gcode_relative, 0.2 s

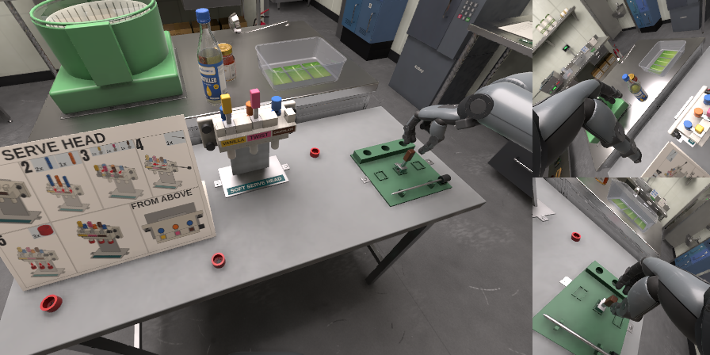R 618 -398 116, -1 0 -100, 93 37 -1, 27, tips 17 25 124, 25 68 125, 6 68 124, -13 40 67. L 577 193 484, 0 0 -100, -100 0 0, 96, tips 17 13 122, 29 -106 123, 6 -107 125, -18 -107 121. Base. Head 0 50. Camera 128 0 553, 65 0 -76, 0 -100 0

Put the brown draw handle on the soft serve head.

T1 G91 G1 X1.2 Y-0.2 Z-3.8 A0.0 B-0.5 C-0.5 S26.7
